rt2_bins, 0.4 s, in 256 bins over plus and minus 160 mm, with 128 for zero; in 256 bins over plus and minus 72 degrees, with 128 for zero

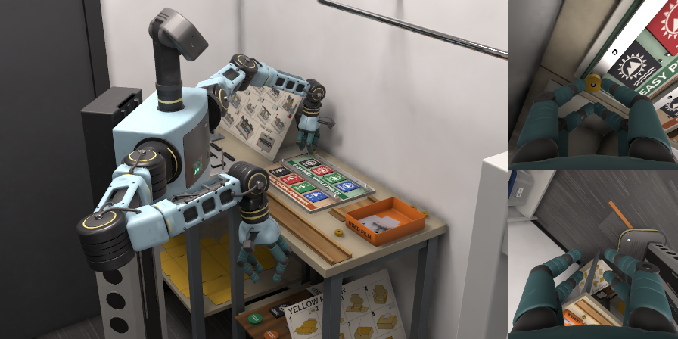R 364 -298 191, 17 0 -98, -98 0 -17, 30, tips 19 -23 131, 19 23 131, -19 23 131, -19 -23 131. L 279 708 31, -9 2 -100, -19 -98 0, 16, tips 20 16 130, 19 -17 131, -19 -4 127, -19 6 127. Base. Camera 636 -1456 1018, -22 87 -44, 97 24 -2

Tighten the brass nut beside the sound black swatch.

0 128 128 128 128 128 128 186 128 128 128 128 128 128 128 128 128 128 128 128 128 128 129 128 128 129 187 128 149 135 126 99 140 128 103 139 128 153 139 128 128 128
